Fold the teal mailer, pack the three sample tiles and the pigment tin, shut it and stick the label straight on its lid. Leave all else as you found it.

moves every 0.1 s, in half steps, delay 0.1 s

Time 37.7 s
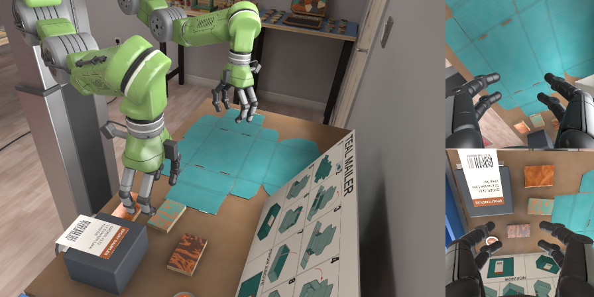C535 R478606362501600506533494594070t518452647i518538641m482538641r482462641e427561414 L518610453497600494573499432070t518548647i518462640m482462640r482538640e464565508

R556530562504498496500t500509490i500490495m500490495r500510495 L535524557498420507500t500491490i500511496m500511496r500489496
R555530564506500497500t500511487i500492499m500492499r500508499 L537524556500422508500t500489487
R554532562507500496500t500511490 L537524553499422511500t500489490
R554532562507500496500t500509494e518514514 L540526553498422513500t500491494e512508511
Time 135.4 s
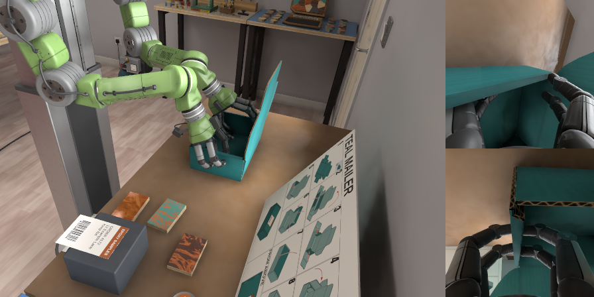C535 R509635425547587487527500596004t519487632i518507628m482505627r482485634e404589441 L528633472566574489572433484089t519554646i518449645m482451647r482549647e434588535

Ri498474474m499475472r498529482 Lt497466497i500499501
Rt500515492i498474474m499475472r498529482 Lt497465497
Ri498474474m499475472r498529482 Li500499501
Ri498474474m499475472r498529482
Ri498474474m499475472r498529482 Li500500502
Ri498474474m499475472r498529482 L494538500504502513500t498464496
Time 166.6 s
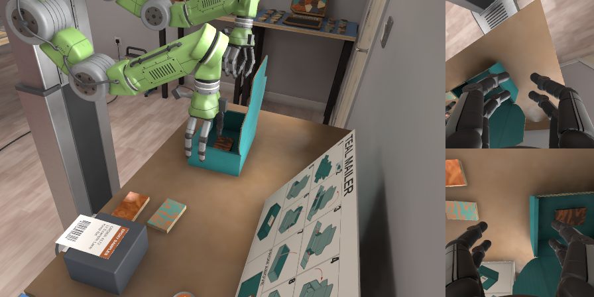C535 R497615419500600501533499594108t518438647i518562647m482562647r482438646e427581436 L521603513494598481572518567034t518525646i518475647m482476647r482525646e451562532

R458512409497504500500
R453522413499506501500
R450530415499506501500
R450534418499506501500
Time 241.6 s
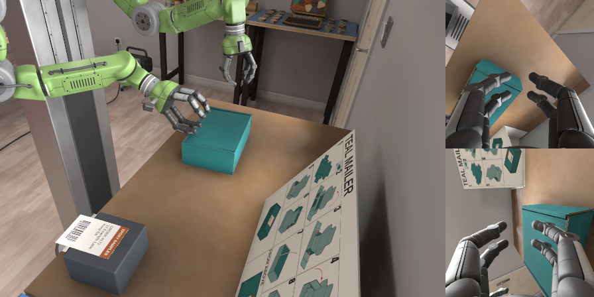C535 R493610442586542470460591513041t518471647i518529647m482529647r482471647e372579423 L522603499516599496594486532028t519522647i518478647m482477646r482522646e445567530

hold
hold
B499498500
R499500501 B497492500
B494484501
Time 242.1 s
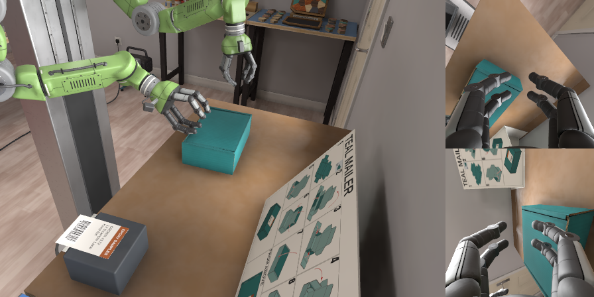C535 R493611441586542470460591513041t518471647i518529647m482529647r482471647e371579423 L522603499516599496594486532028t519522647i518478647m482477646r482522646e445567530

B490476502
B487469502
B484461502
B481455502
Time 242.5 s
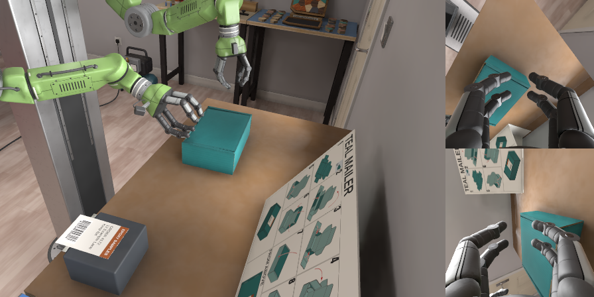C535 R487611435586542471460591513041t518471647i518529647m482529647r482471647e365579415 L516603492516599496594486533028t519522647i518478647m482477646r482522646e438567522

B479450502
B478446502
B476441503
B474438504
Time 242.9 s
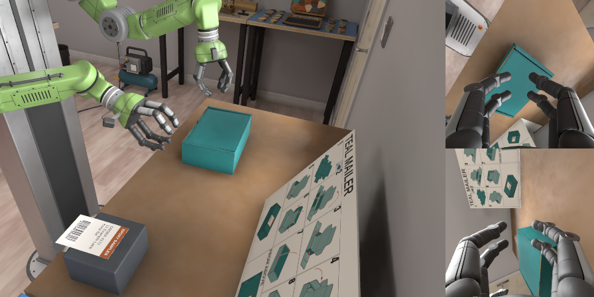C535 R472611418586542471460591513041t518471647i518529647m482529647r482471647e351579398 L500603476516599496593486533028t519522647i518478647m482477646r482522646e423567505

B474436504
B474435503
B474436503
B474437503
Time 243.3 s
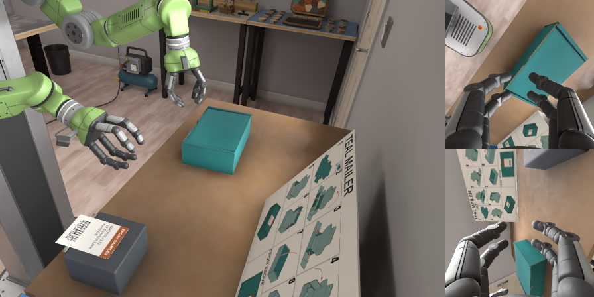C535 R453611396586542472460591513041t518471647i518529647m482529647r482471647e332579376 L481603455516599496593486534028t519522647i518478647m482477646r482522646e404567484

B475440503
B476443503
B478447503
B480452502
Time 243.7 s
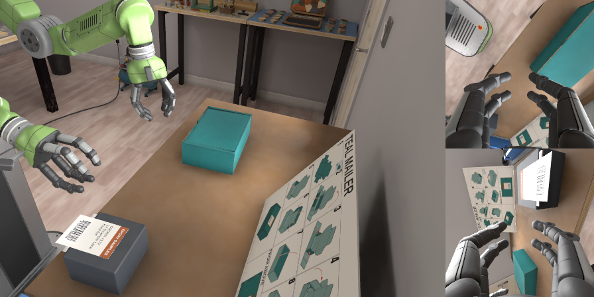C535 R435611375586542473460591512041t518471647i518529647m482529647r482471647e314579354 L462603434516599497593486535028t519522647i518478647m482477646r482522646e385567463

B482457502
B485464502
B489471502
B492479501
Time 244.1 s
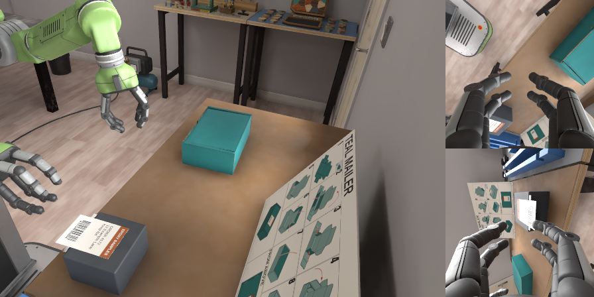C535 R422611360587542474460591512041t518471647i518529647m482529647r482471647e302579338 L449603419516599497592486536028t519522647i518478647m482477646r482522646e371567447

B494487500
hold
hold
hold
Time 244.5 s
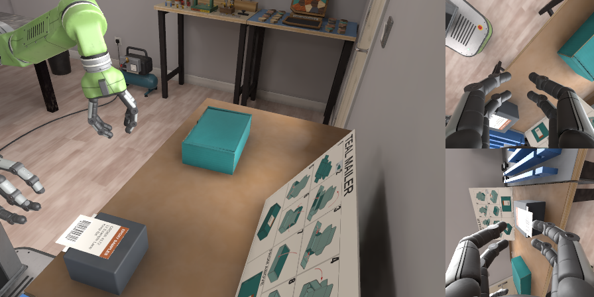C535 R418611355587542474460591512041t518471647i518529647m482529647r482471647e298579333 L445603414516599497592486536028t519522647i518478647m482477646r482522646e367567442

hold
hold
hold
hold
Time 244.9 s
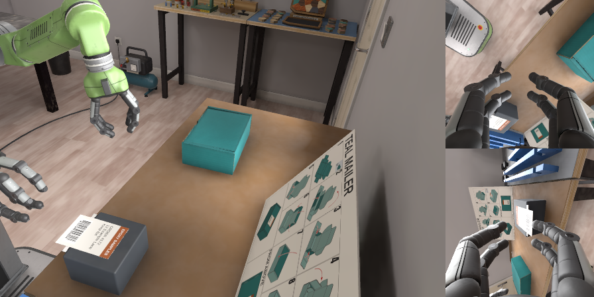C535 R418611356587542474459591512041t518471647i518529647m482529647r482471647e298579333 L446603415516599497592486536028t519522647i518478647m482477646r482522646e367567442

hold
hold
hold
R508520503495500486500t500505500i500495500m500495500r500505500
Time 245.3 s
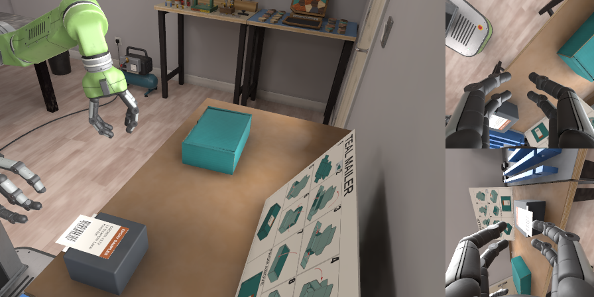C535 R418611356587542474459591512041t518471647i518529647m482529647r482471647e298579333 L445603414516599497592486536028t519522647i518478647m482477646r482522646e367567442

R515542505491500473500
R518552508492500467500t500505500i500495500m500495500r500505500
R518550508490498466500t500505500i500495500m500495500r500505500
R519546507490498466500t500505500i500495500m500495500r500505500
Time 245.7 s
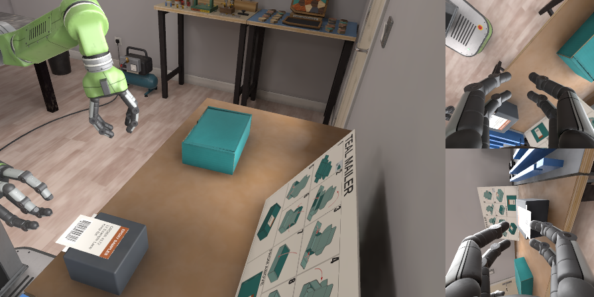C535 R421617356592527472474596508032t518476647i518524647m482524647r482475647e301582333 L445603415516599497592486536028t519522647i518478647m482477646r482522646e367567442

R522542504490498468500t500505500i500495500m500495500r500505500
R535530500493498477500t500505500i500495500m500495500r500505500
R547520492496498487500t500505500i500495500m500495500r500505500
R546510488499500493500t500505500i500495500m500495500r500505500
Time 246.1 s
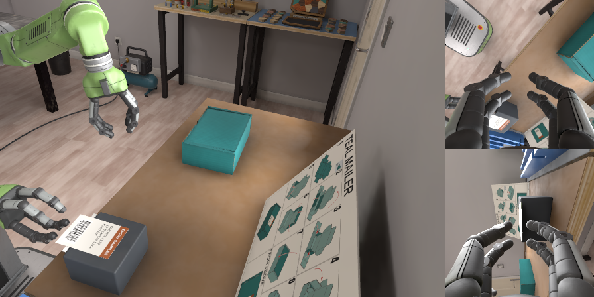C535 R427626357596504472496600501021t518482647i518519647m482519647r482481647e309587339 L445603414516599497592486536028t519522647i518478647m482477646r482522646e367567442

R534504490499500496500t500505500i500495500m500495500r500505500
R516500494t500505500i500495500m500495500r500505500
R503500497t500505500i500495500m500495500r500505500
Rt500505500i500495500m500495500r500505500
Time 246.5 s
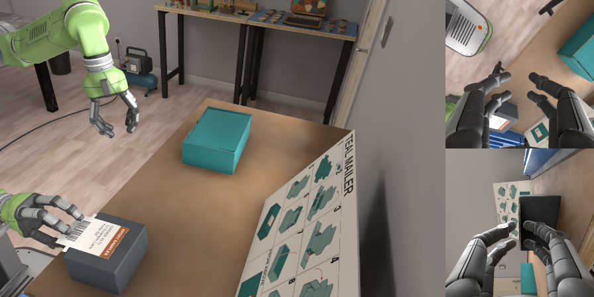C535 R435627355596500472500600500009t518488647i518513647m482513647r482486647e314589345 L445603415516599497592486536028t519522647i518478647m482477646r482522646e367567442

Rt500505500i500495500m500495500r500505500
Rt500505500i500494500m500494500r500505500
Rt500500499i500495500m500495500r500505500
Rt500504498i500496498m500496498r500504498
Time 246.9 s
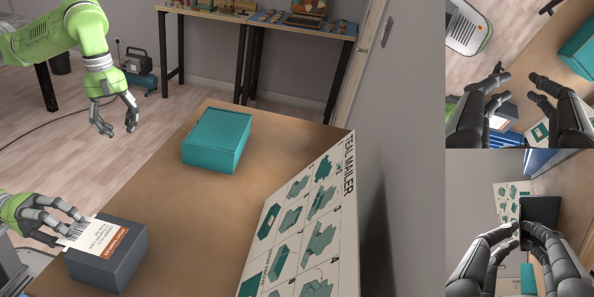C535 R435627355596500472500600500000t518493647i518508647m482508647r482492647e314589345 L445603415516599497592486536028t519522647i518478647m482477646r482522646e367567442

Rt500508496i500491495m500491495r500510495
Rt500513494i500485491m500486491r500516491
Rm500485492
Rm500486493
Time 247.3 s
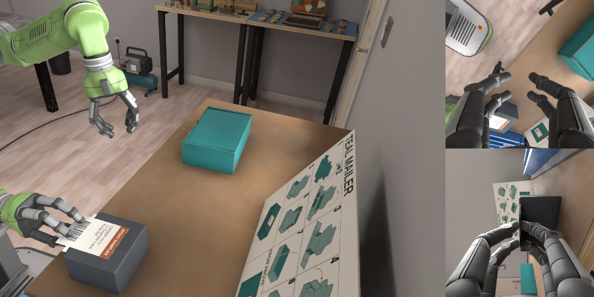C535 R435627355596500472500600500000t518494646i518505646m482505646r482494646e314589345 L445603414516599497592486536028t519522647i518478647m482477646r482522646e367567442

Rr500514493
Rm500487493
R491498502
R481496506
R468492510
R454486512
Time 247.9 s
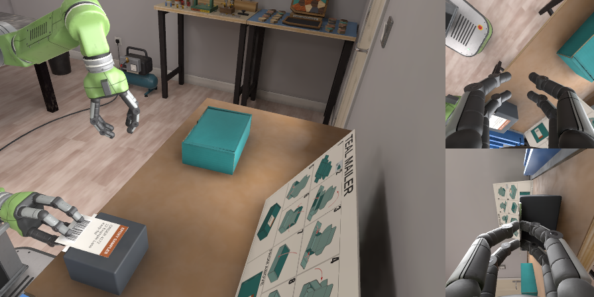C535 R434627356596500472500600500000t518494646i518506646m482505645r482494646e313589344 L446603414516599497592486536028t519522647i518478647m482477646r482522646e367567442

R455468513500500500500
R455454513501500504500
R467442511504502510500
R484434503505502514500
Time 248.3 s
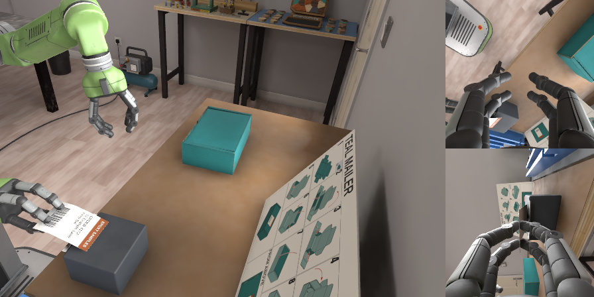C535 R424620358596503472497600501000t518494646i518506646m482505645r482494646e307586337 L445603415516599497592486536028t519522647i518478647m482477646r482522646e367567442

R504430499505500514500
R522432494505500517500
R523450495504500513500
R511474498
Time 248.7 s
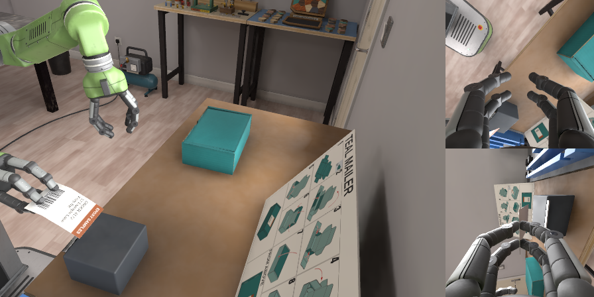C535 R426606358595516472485599505000t518494646i518506646m482505645r482494646e302583334 L445603414516599497592486536028t519522647i518478647m482477646r482522646e367567442

hold
hold
R499500501
B501502500
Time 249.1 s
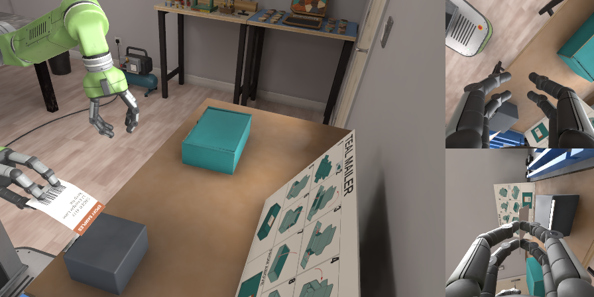C535 R427604358594517472483599505000t518494646i518506646m482505645r482494646e302583335 L445603415516599497592486536028t519522647i518478647m482477646r482522646e367567442

B502507500
B504516501
B507525501
B509533501
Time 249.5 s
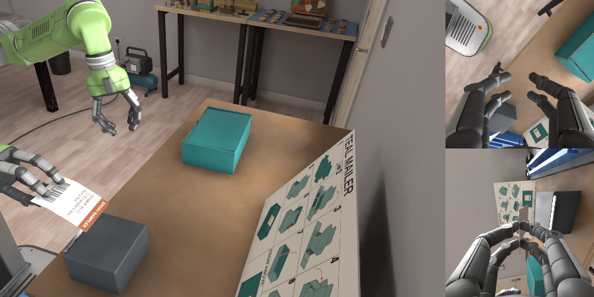C535 R429604361595517472484599505000t518494646i518506646m482505645r482494646e304583338 L447603417516599497592486536028t519522647i518478647m482477646r482522646e369567445

B511540501
B513546502
B515551502
B516557502
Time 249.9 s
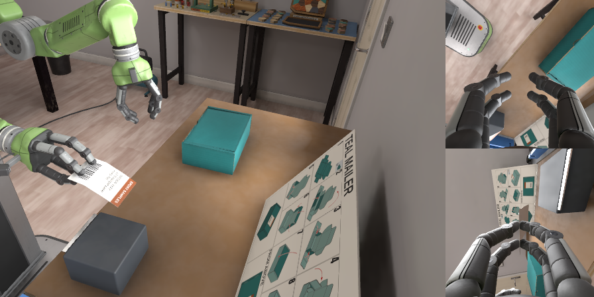C535 R440604378595517473484599505000t518494646i518506646m482505645r482494646e314583352 L458603435516599497592486536028t519522647i518478647m482477646r482522646e378567460

B517560502
B518563503
B519564503
B519565502
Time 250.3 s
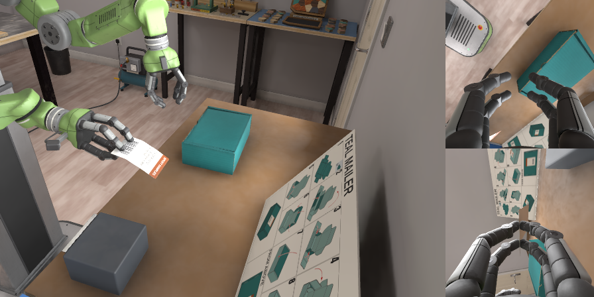C535 R454604401595517473484599505000t518494646i518506646m482505645r482494646e328583375 L472603458516599497592486537028t519522647i518478647m482477646r482522646e392567482

B518564502
B517562503
B517559503
B516555502
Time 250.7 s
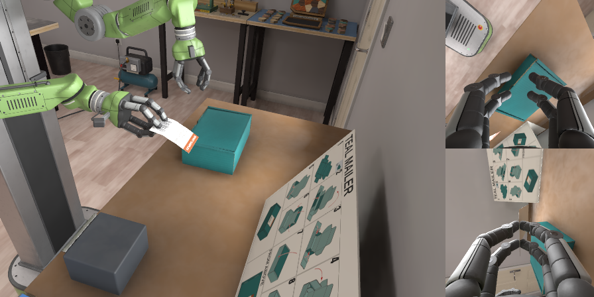C535 R470604426595517474483599504000t518494646i518506646m482505645r482494646e344583399 L488603484516599497592486538028t519522647i518478647m482477646r482522646e407567507

B514550502
B512544502
Ri500486493m500488494r500515492 B510537501
B509530501
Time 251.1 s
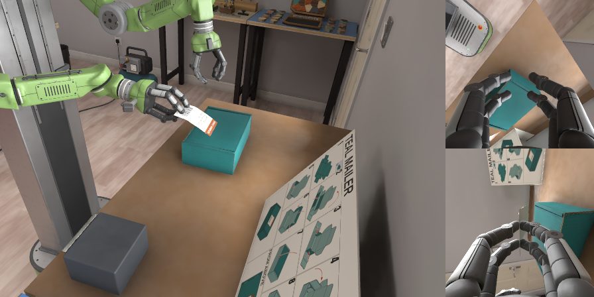C535 R482604446595517474483599504000t518494646i518506646m482505645r482494646e357583418 L499603503516599497591486538028t519522647i518478647m482477646r482522646e419567526

B506522501
B504513500
hold
hold
